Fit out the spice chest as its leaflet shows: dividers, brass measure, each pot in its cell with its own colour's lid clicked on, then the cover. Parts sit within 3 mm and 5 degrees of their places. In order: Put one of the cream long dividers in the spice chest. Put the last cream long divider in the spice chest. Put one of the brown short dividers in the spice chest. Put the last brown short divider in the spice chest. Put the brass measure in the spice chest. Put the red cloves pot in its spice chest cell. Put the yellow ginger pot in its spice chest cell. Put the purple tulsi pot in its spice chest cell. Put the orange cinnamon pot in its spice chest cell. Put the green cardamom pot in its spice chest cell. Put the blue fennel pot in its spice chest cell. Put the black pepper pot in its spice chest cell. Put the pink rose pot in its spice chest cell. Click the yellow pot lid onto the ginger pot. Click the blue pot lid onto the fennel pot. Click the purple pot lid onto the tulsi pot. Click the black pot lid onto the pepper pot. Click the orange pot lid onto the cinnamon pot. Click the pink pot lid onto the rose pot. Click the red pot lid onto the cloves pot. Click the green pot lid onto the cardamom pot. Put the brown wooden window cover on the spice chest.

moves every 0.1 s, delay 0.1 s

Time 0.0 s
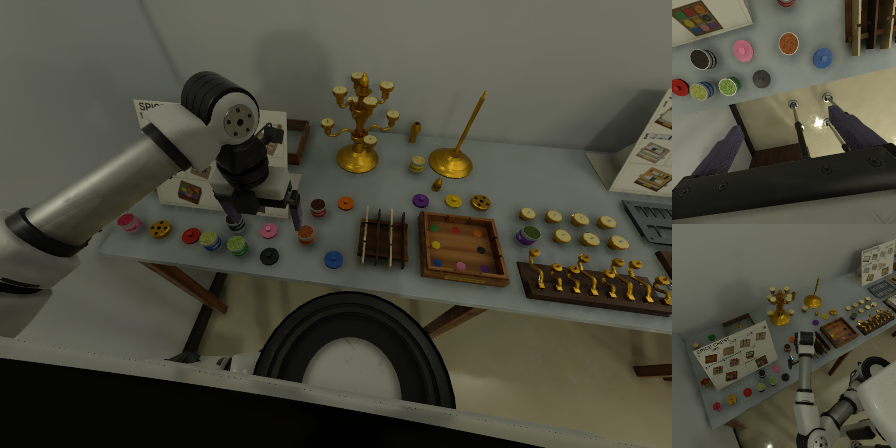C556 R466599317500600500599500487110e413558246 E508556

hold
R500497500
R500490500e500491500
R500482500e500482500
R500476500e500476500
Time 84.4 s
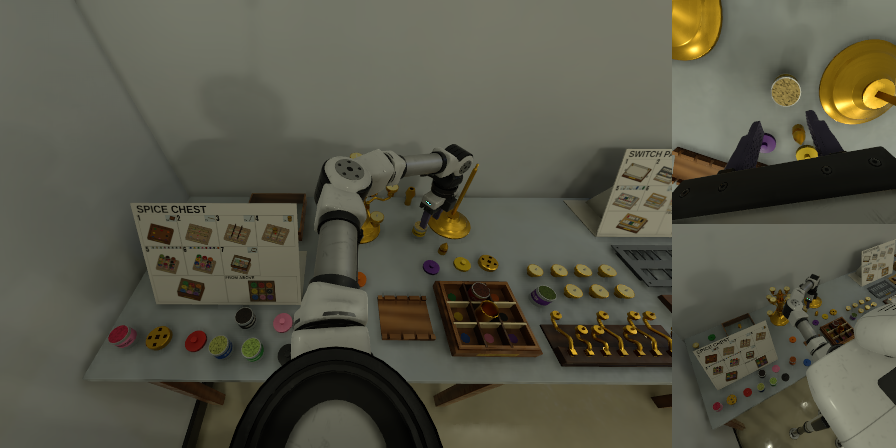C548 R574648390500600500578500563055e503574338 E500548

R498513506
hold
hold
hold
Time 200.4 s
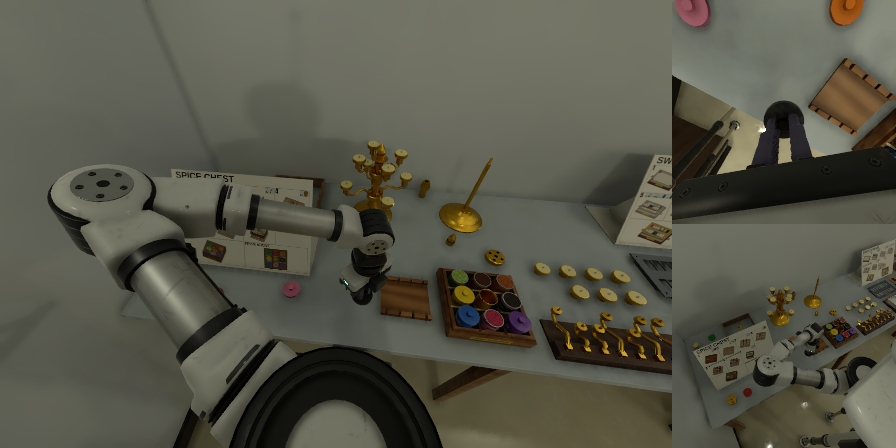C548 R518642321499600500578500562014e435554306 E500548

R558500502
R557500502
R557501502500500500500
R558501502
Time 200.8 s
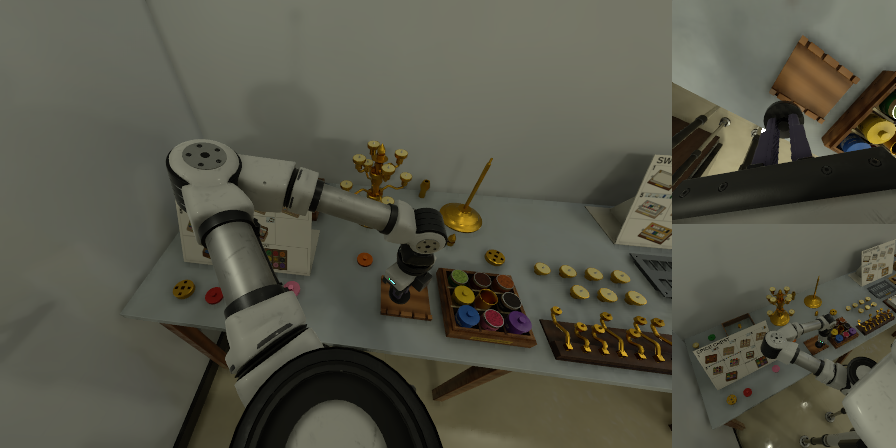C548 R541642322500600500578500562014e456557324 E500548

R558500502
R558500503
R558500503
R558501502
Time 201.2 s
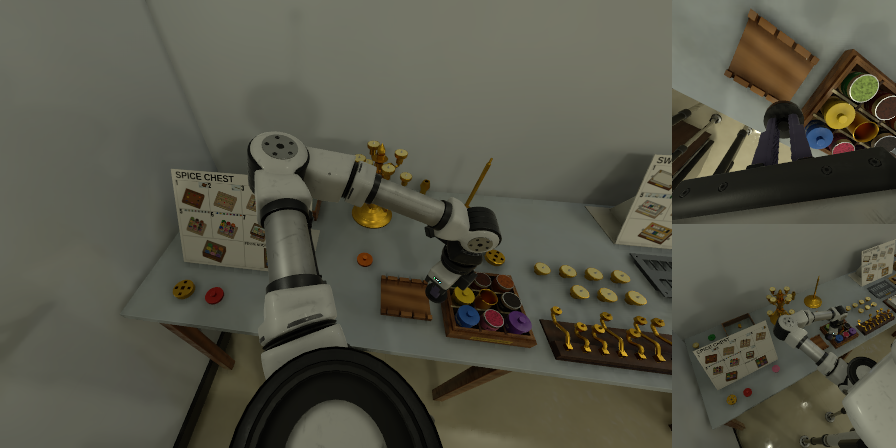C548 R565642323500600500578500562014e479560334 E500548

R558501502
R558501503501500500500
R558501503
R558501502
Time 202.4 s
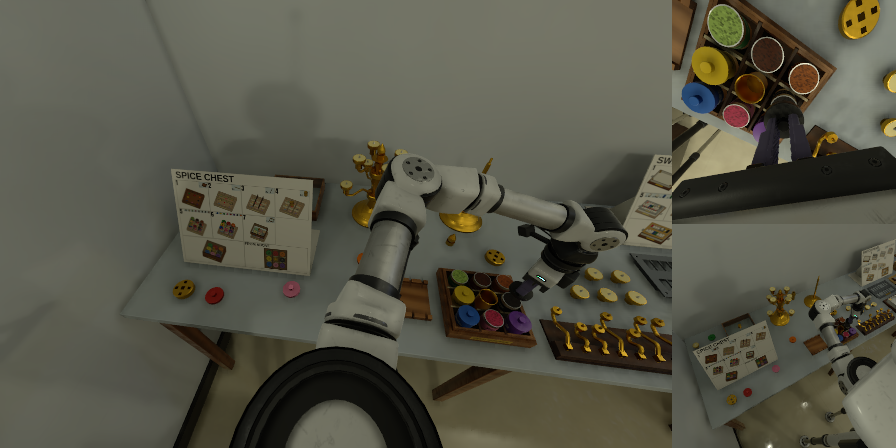C548 R618643325500600500578500562014e530569332 E500548

R500506500496500497500
R499514499491500493500
R499520499486500490500
R501521497484500488500
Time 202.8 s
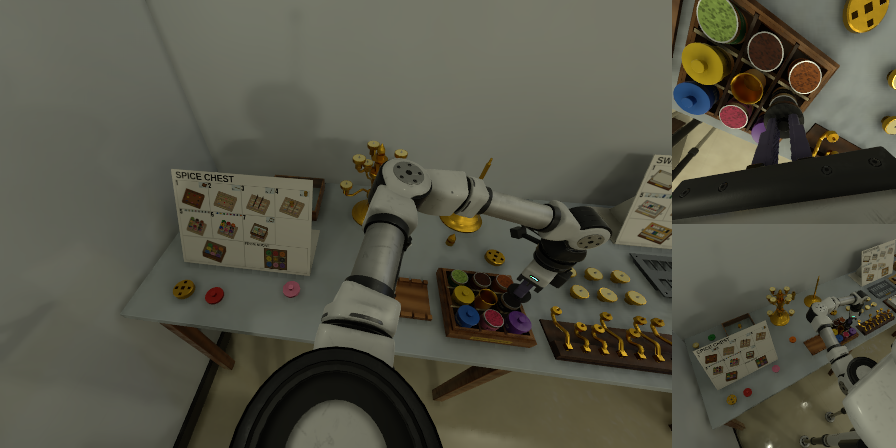C548 R617647325506600492578500562014e527572334 E500548

R502520497485500489500
R502518496488500491500
R501514498493500494500
R500514499
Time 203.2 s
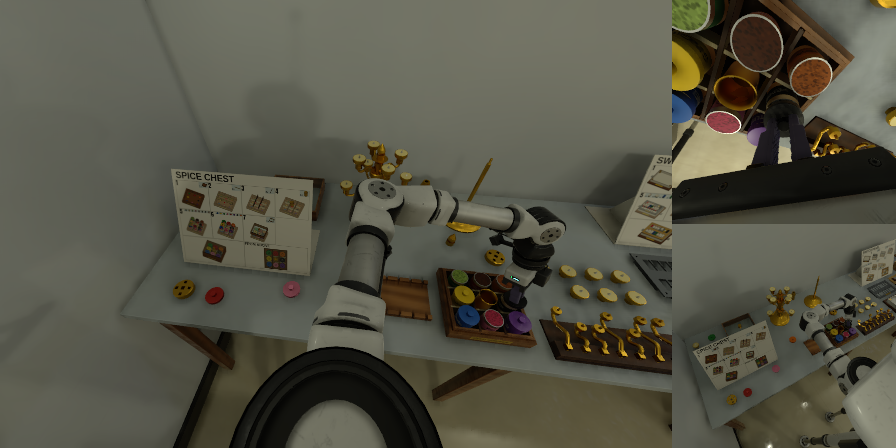C548 R618653325520595475579500562014e519584336 E500548

R500517499
R500520499
R500520499
R500518499
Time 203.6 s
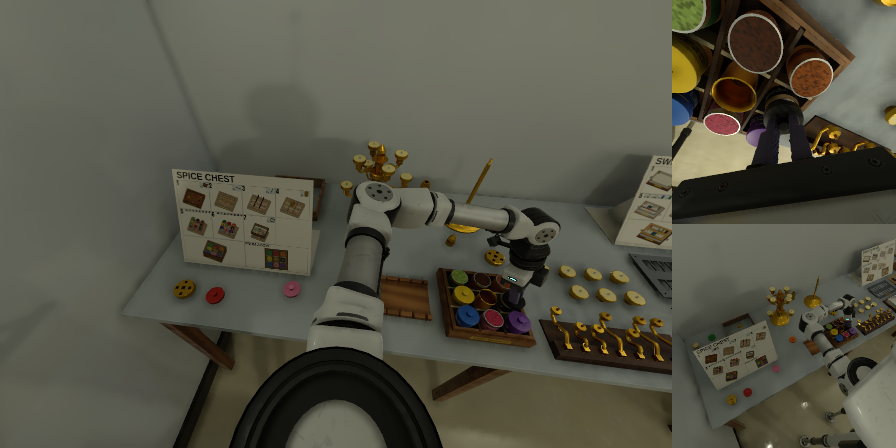C548 R619654325521594474579499562014e518586336 E500548

R499514500
R499511500
R499510500
hold
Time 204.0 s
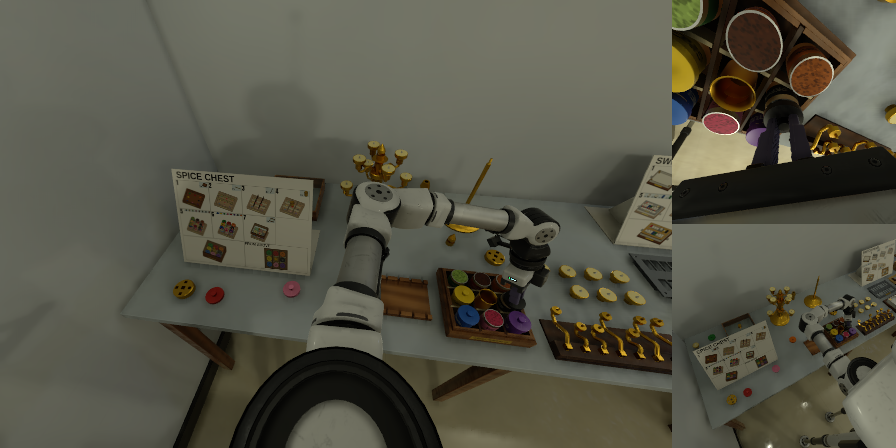C548 R619654324522594474579499562014e518586336 E500548

hold
R499503501
R499495501
R499482501
R500471501
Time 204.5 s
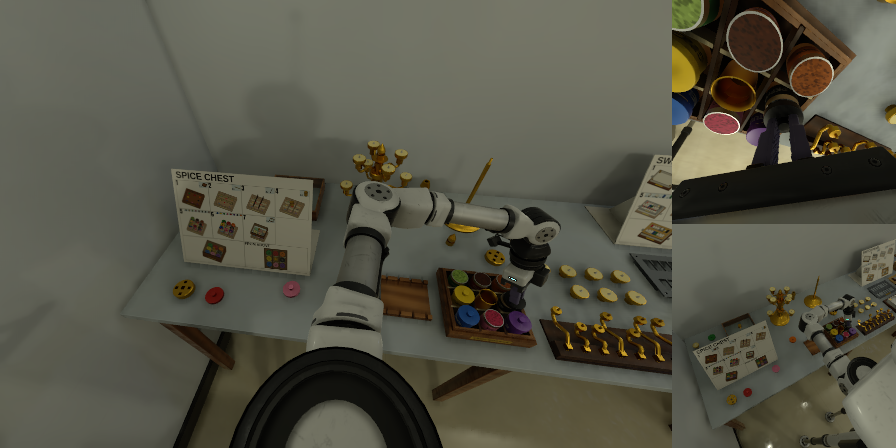C548 R618653324521594473579500562014e517586336 E500548

R500474500
R500486500
R500495500
hold
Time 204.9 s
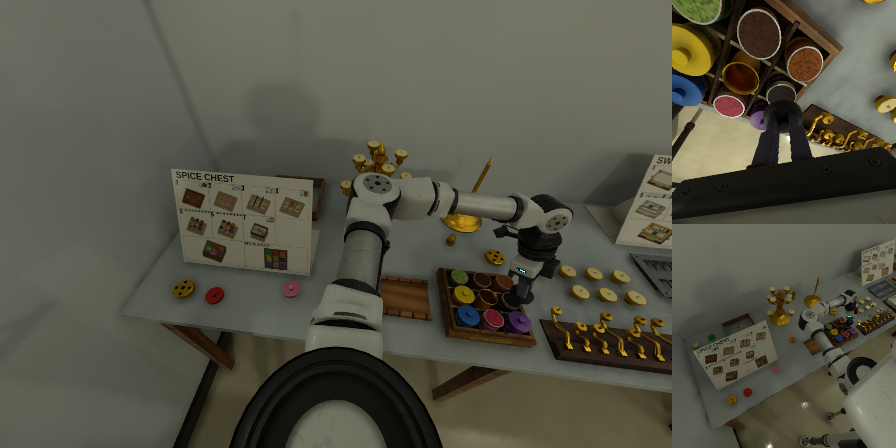C548 R618644324521594473579500562014e517581336 E500548

hold
hold
R500506500501500501500
R499511501
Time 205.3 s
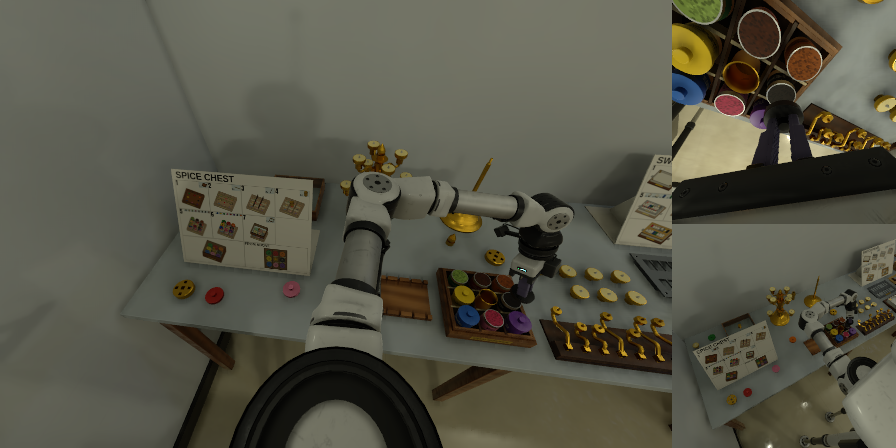C548 R618644324521594473579500562014e517581336 E500548

R499517501503500502500
R499520502504500502500
R500519500
R500515500
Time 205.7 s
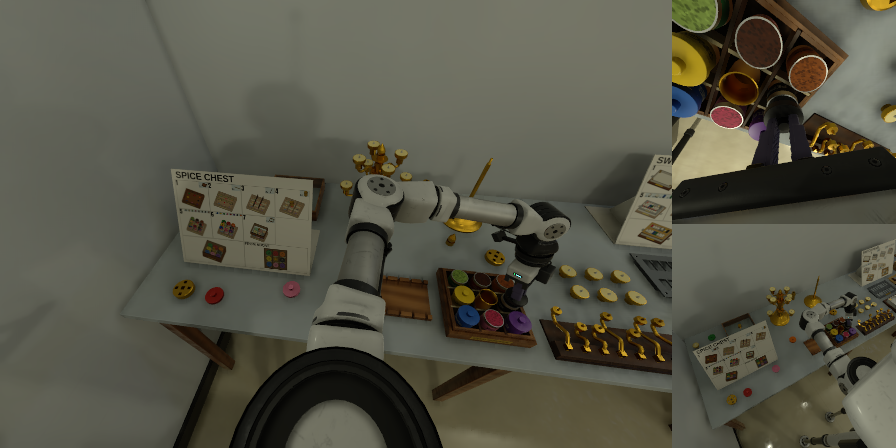C548 R618651325518596477579500562014e518582336 E500548

R500511500
R500509500
R500509500
R500508500
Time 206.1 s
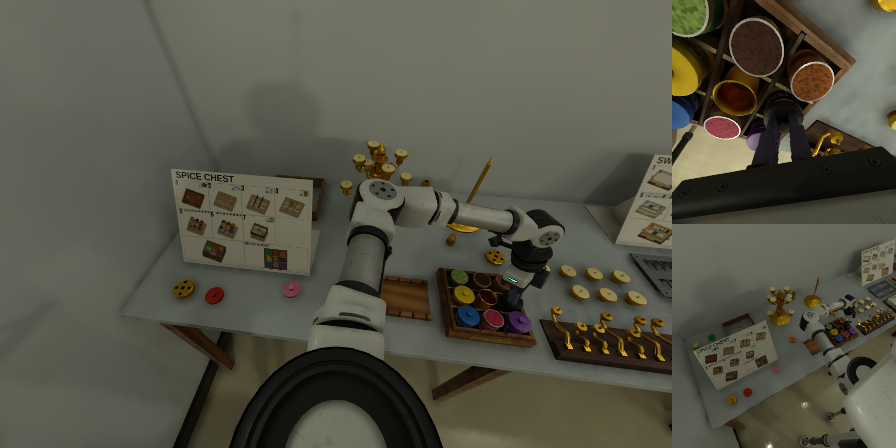C548 R618655325518596477579499562014e519584336 E500548

R500509500
R500507500
R500504499
R500501499
R500500499
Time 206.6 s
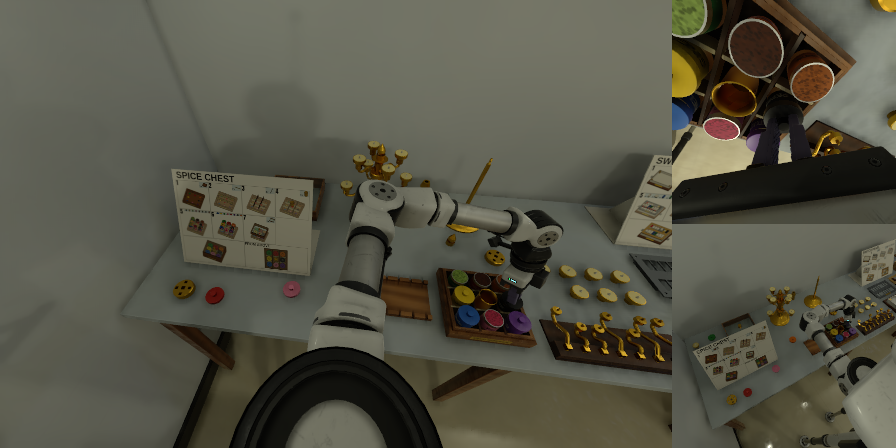C548 R618655325519596477579499562014e519585336 E500548

hold
hold
R500500500500500500516
R500500500
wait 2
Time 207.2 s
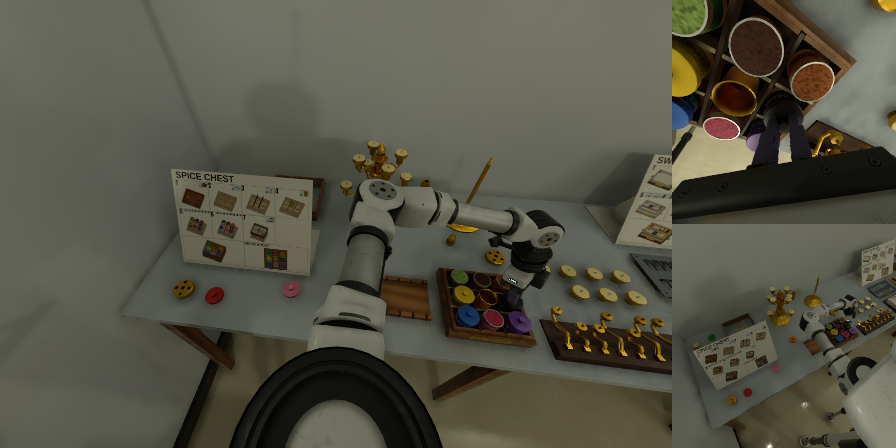C548 R618655325519596478579499562014e519584336 E500548

hold
hold
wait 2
R500491500
R497482502
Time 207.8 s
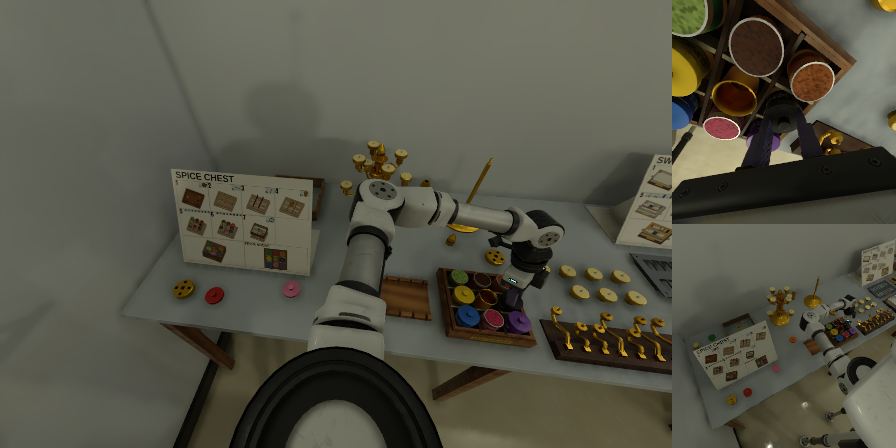C548 R618655325518596478579499562030e519584336 E500548

R483479508
R465483515501500501500
R452490522502500502500
R447496524503500503500
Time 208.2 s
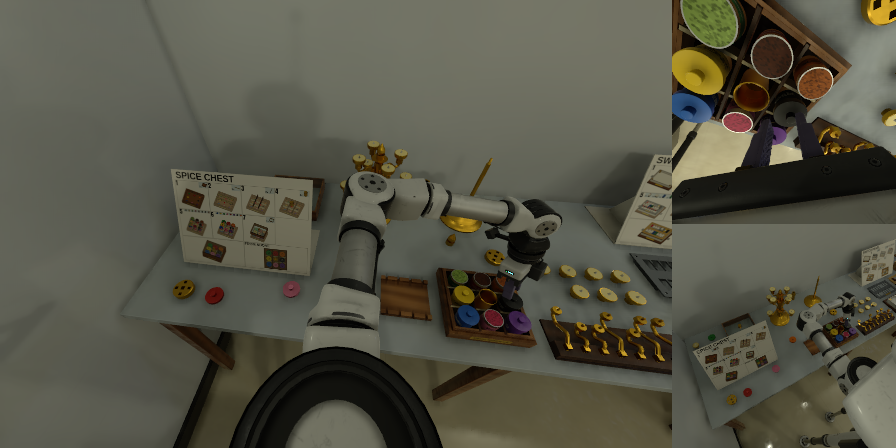C548 R611648328518596478579499562030e512580337 E500548

R445500524504500504500
R444500524504500504500
R444500525504500504500
R444501525504500503500
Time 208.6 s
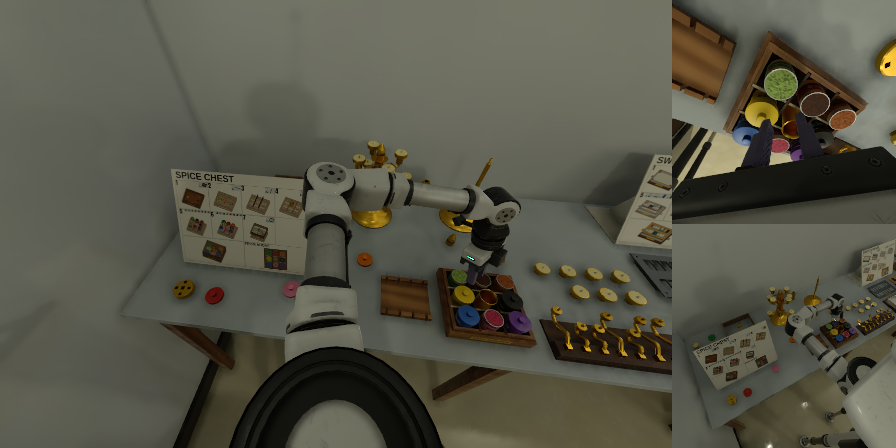C548 R589647337514598484578499562030e493576338 E500548

R445500525504500503500
R445500525504500504500
R445500525504500504500
R445500525504500504500
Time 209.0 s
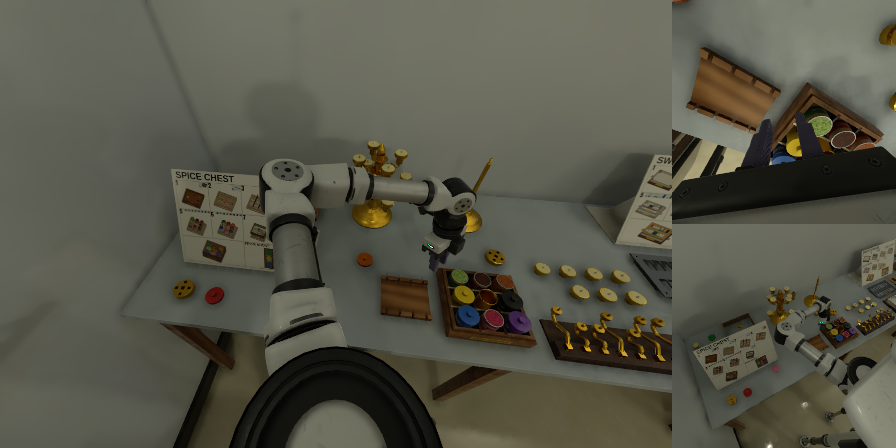C548 R567647347510599489578499562030e475572335 E500548

R444500524504500504500
R445501524504500504500
R445502525504500503500
R446504524504500503500
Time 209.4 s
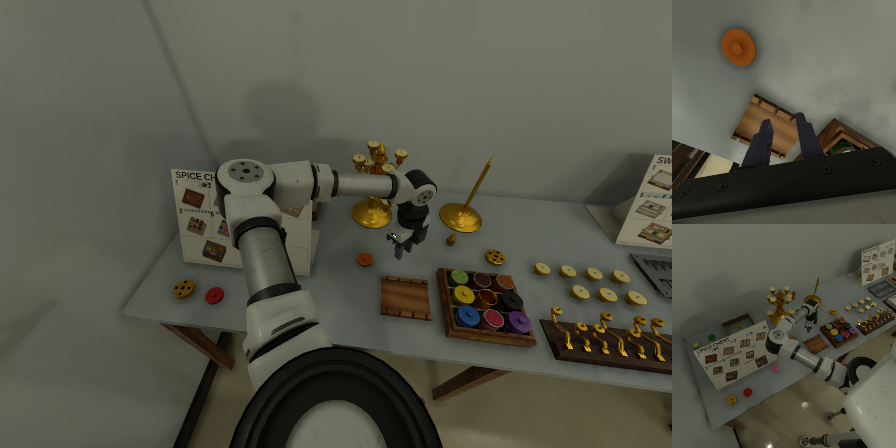C548 R544647357504600495578500562030e460569329 E500548

R452515521503500503500
R461525517503500503500
R477529511
R490524505
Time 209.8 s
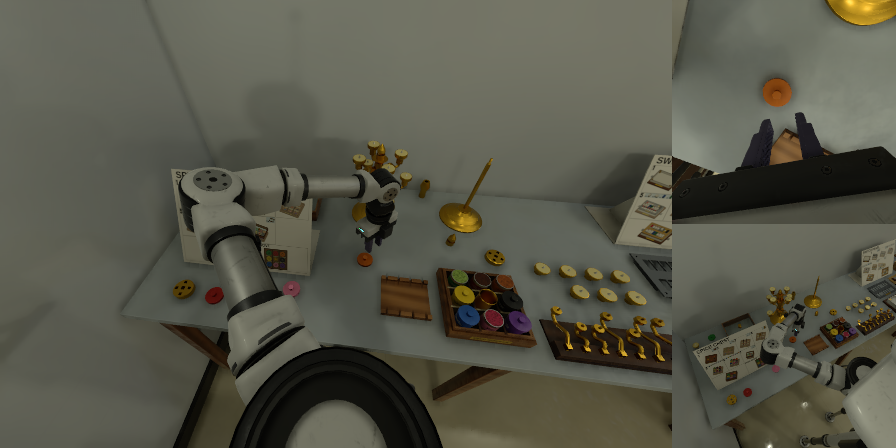C548 R525653365501600499578500562030e450569323 E500548

R498515501
hold
hold
hold
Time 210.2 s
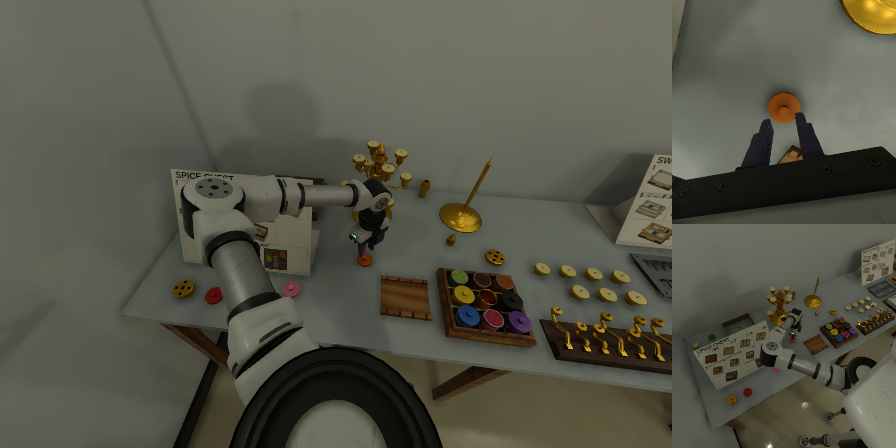C548 R522659366500600500578500562030e449573323 E500548

R500505500
R500511500
R500519500
R500522500
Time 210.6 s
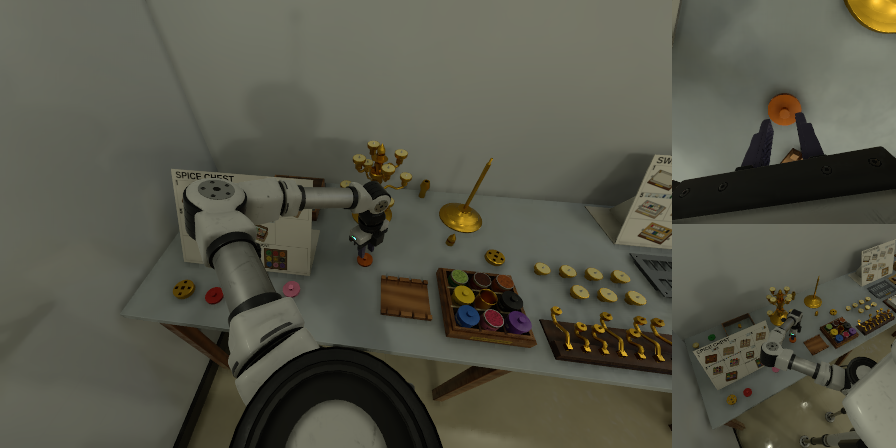C548 R522662366500600500578500562030e450574323 E500548

R500520500
R500515500
R500508500
hold
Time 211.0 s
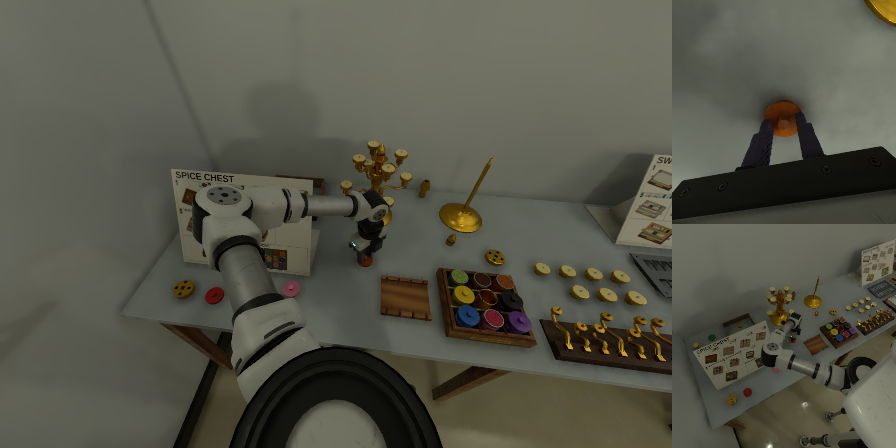C548 R522669367500600500578500562030e451578324 E500548

hold
R500500500
hold
R500500500500500500470
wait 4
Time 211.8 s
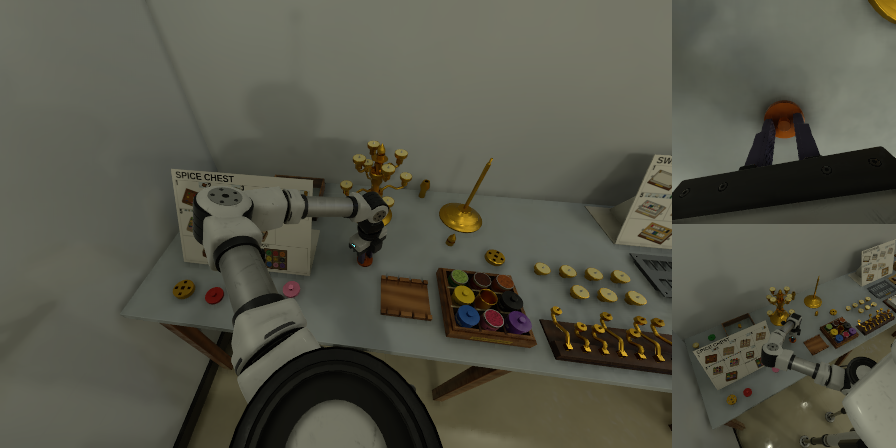C548 R522670367500600500578500562017e451578324 E500548

hold
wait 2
R500492500
R500481501
R501466501
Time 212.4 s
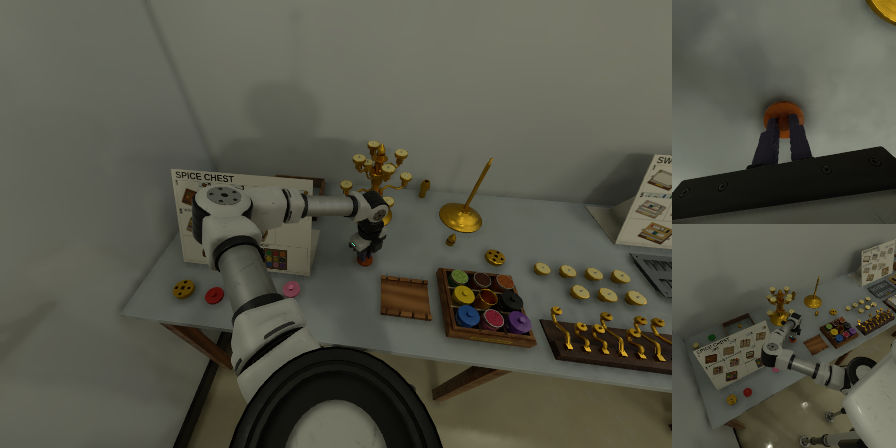C548 R522668366500600500578500562014e451578324 E500548

R504455500
R513451496
R524454493
R538465489
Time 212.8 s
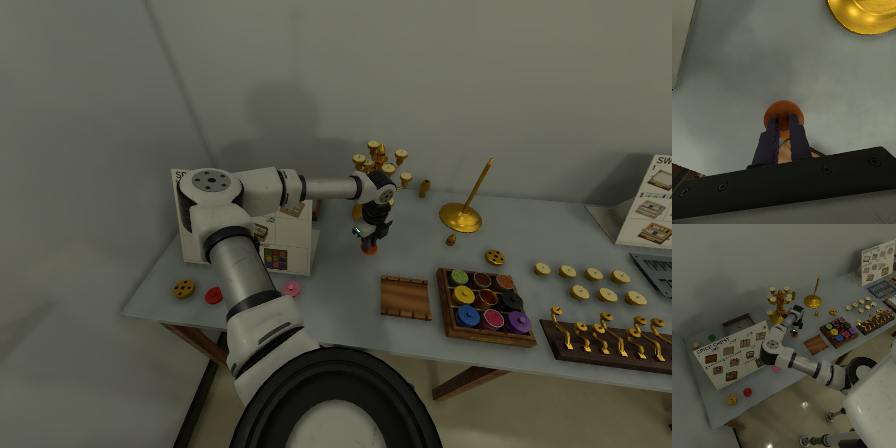C548 R526651366500600500578500562014e450569323 E500548

R547476488
R553488486
R554494485
R555499484500500500500
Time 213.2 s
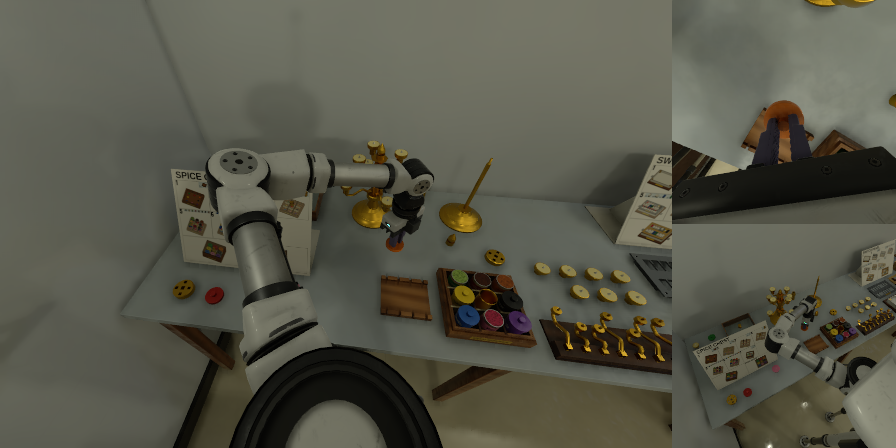C548 R545642360500600500578500562014e461564328 E500548

R555500484
R555501484
R555500484
R555500484
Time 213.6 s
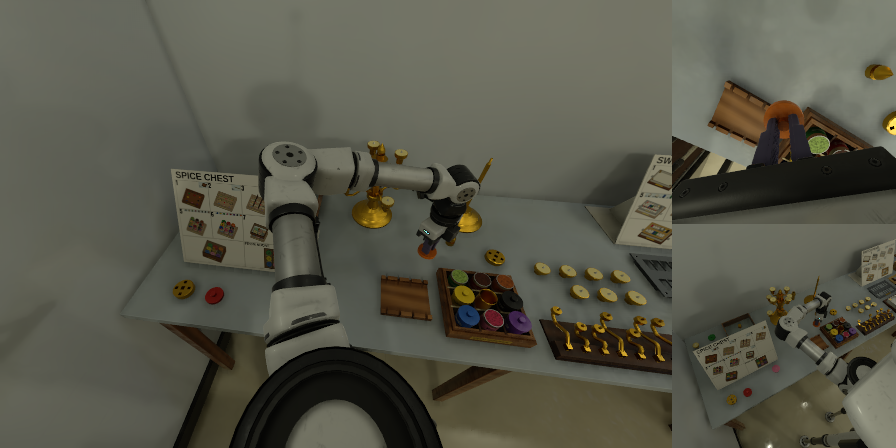C548 R567642354500600500578500562014e479565335 E500548

R555500484
R555501485
R555501485
R555501485501500500500
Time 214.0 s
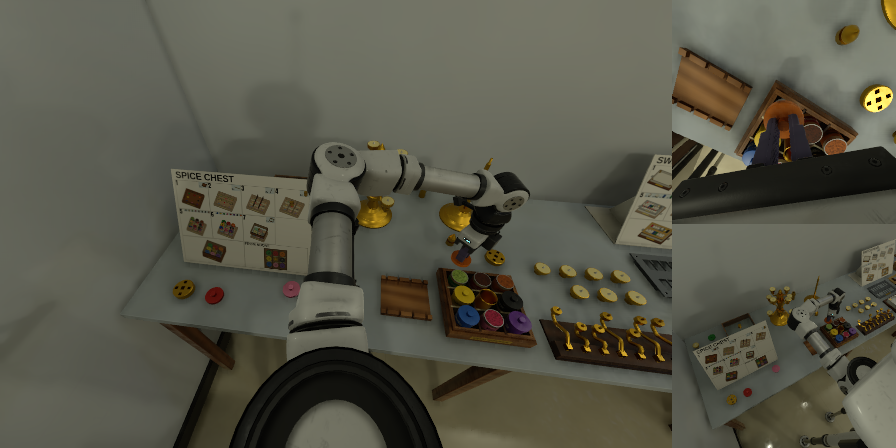C548 R589642348500600500578500562014e499566337 E500548

R554500484
R552500484
R548501486
R537503490
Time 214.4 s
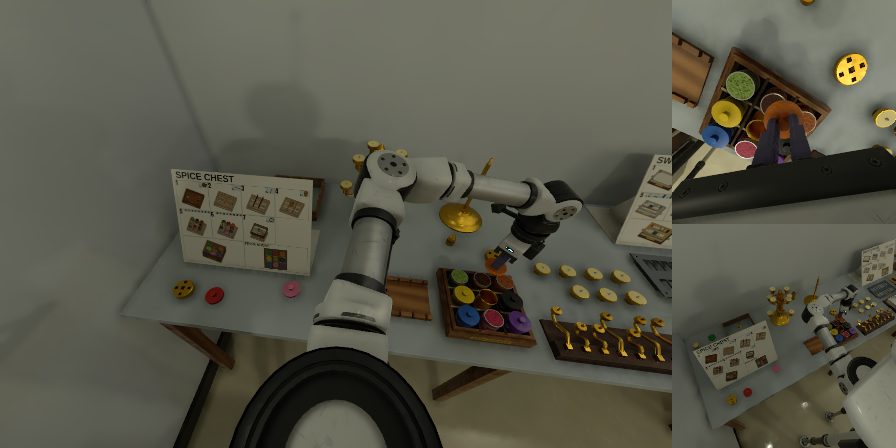C548 R611642342500600500578500562014e520569335 E500548

R524504494
R510503498
R503502499
hold
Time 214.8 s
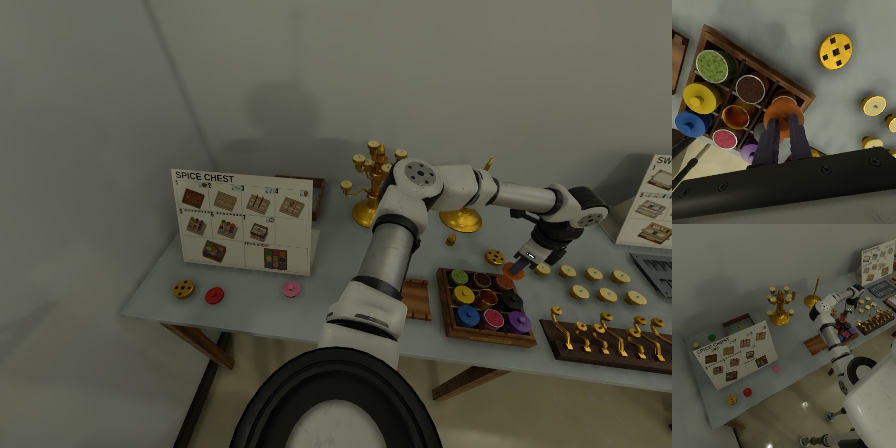C548 R619643340500600500578500562014e531571332 E500548

hold
hold
R501505499
R501511498
R501518497
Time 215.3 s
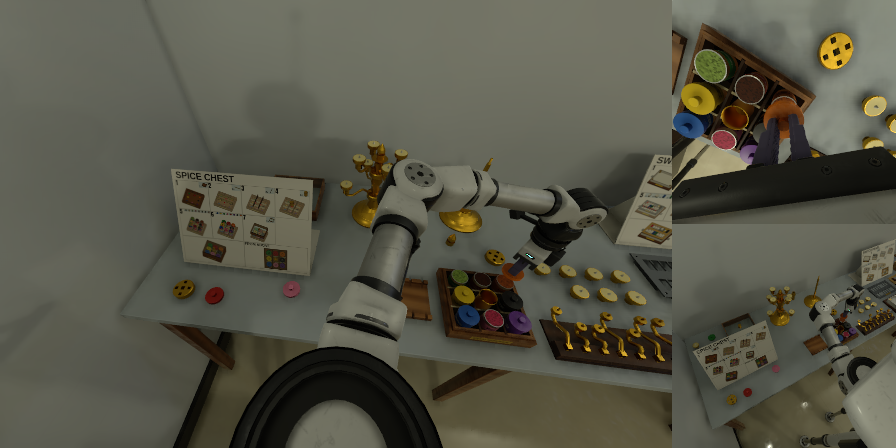C548 R620644339500600500578500562014e531571332 E500548

R501521498
R501520498
R500517499
R500511500
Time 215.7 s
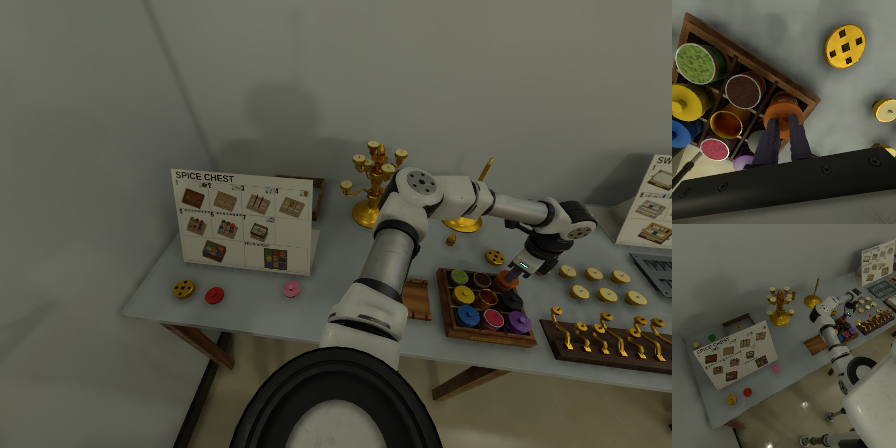C548 R620652338500600500578500562014e532575332 E500548

R500509500
R500508500
R500509500
hold
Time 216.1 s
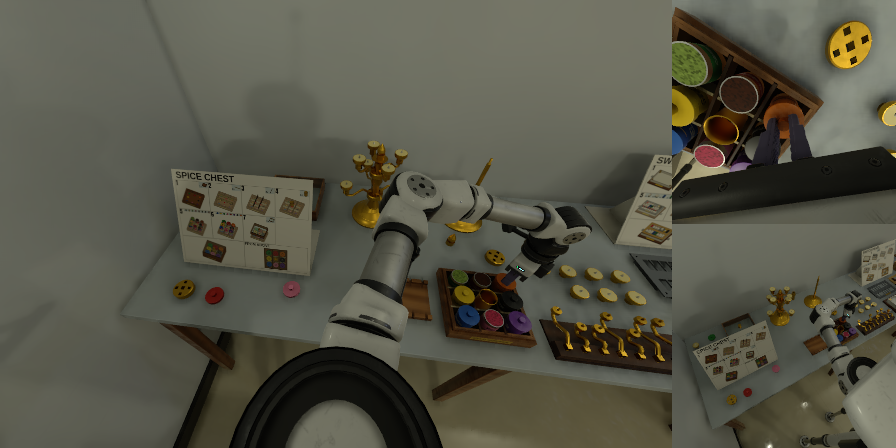C548 R620655339500600500578500562014e533577332 E500548

hold
R500503500
R500499500
hold
hold
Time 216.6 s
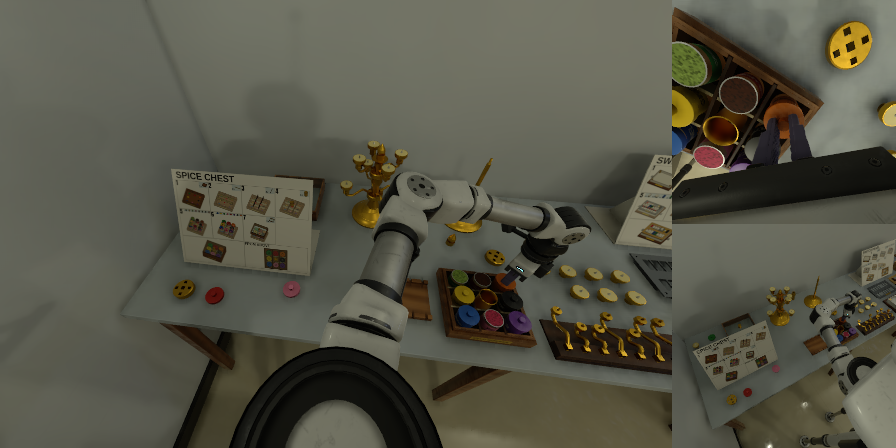C548 R620655339500600500578500562014e533577332 E500548

R499499500
hold
hold
hold
R500499500500500500516
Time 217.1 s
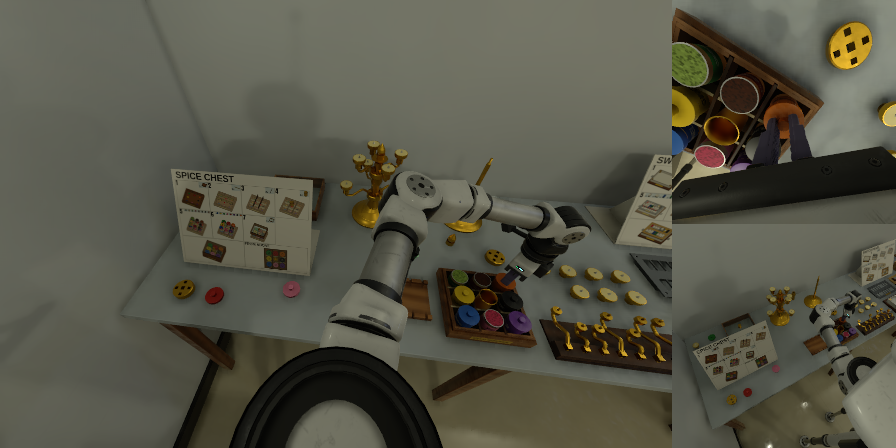C548 R620655339500600500578500562014e532577332 E500548

hold
hold
hold
hold
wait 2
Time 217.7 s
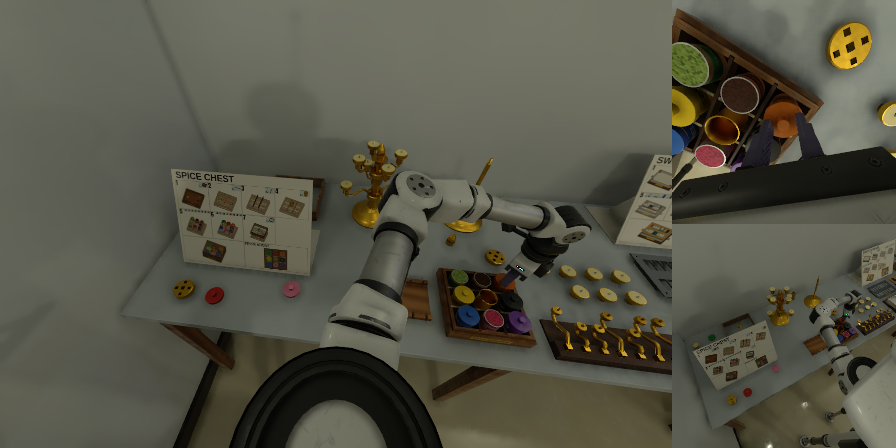C548 R620655339500600500578500562030e532577332 E500548

hold
R500491500
R497482500
R480478500
R461483500
R446490501
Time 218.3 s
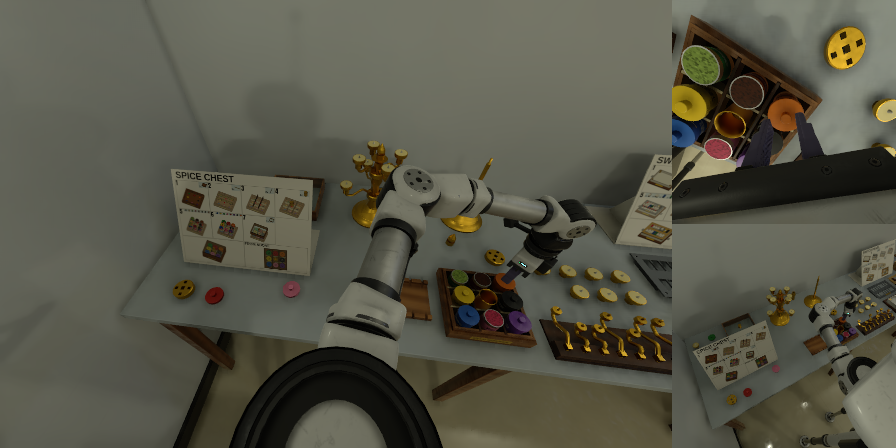C548 R617649339500600500578500562030e529574333 E500548

R441496501
R438499500
R438500500499500500500
R438500500
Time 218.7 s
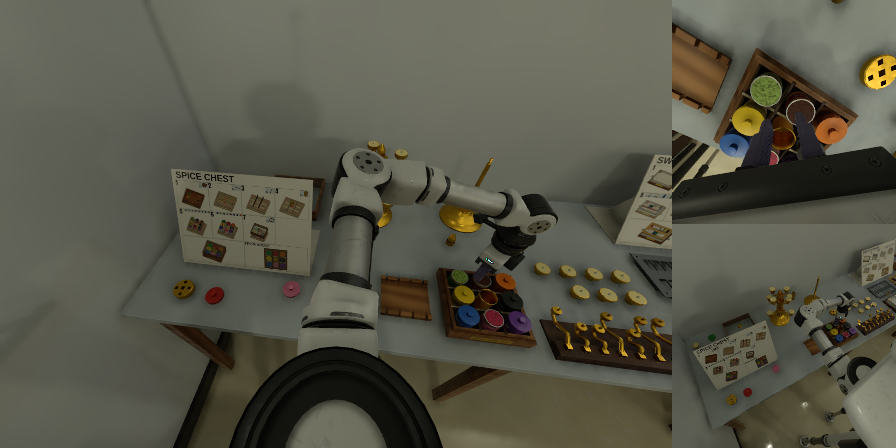C548 R595647339500600501578499562030e507569337 E500548

R438500501
R438499501
R438500500
R438500500
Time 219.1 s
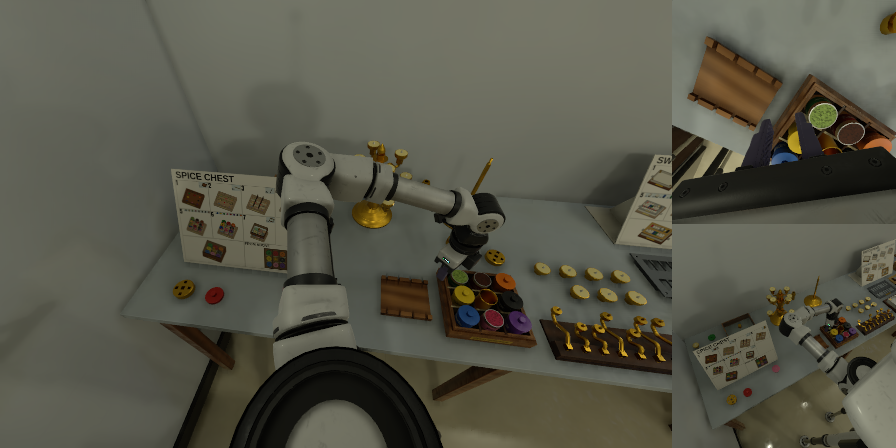C548 R570647339500600501579499562030e483565336 E500548

R439500500e441495479
R439499500
R440499500
R439500501
